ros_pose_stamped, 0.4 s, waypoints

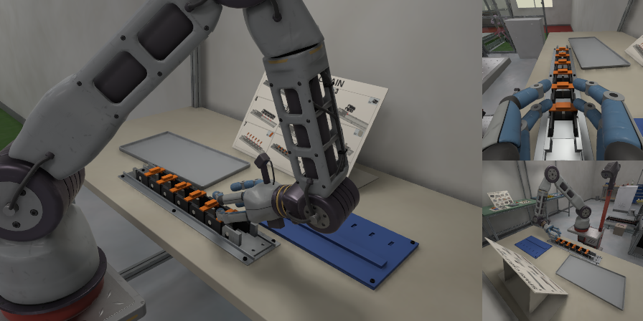R 640 -58 922, 0 92 -39, 100 1 0, 32, tips 18 -24 147, 18 24 147, -18 25 147, -18 -25 147. Base. Camera 154 -574 1341, 64 64 -42, 71 -70 3
pose: {position: {x: 0.6403, y: -0.0585, z: 0.9224}, orientation: {x: -0.586, y: -0.591, z: -0.392, w: 0.392}}
gripper: {position: 0.0324}
thumb: {thumb_x: 0.0183, thumb_y: -0.0243, thumb_z: 0.1468}
index: {index_x: 0.0184, index_y: 0.0241, index_z: 0.1467}
middle: {middle_x: -0.0184, middle_y: 0.0254, middle_z: 0.1470}
ring: {ring_x: -0.0184, ring_y: -0.0252, ring_z: 0.1470}
base: {forward: 0.0000, left: 0.0000, turn_left: 0.000}

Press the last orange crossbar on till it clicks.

pose: {position: {x: 0.6403, y: -0.0577, z: 0.9885}, orientation: {x: -0.629, y: -0.632, z: -0.320, w: 0.322}}
gripper: {position: 0.0571}
thumb: {thumb_x: 0.0183, thumb_y: -0.0380, thumb_z: 0.1468}
index: {index_x: 0.0184, index_y: 0.0384, index_z: 0.1468}
middle: {middle_x: -0.0184, middle_y: 0.0383, middle_z: 0.1467}
ring: {ring_x: -0.0184, ring_y: -0.0379, ring_z: 0.1470}
base: {forward: 0.0000, left: 0.0002, turn_left: 0.000}
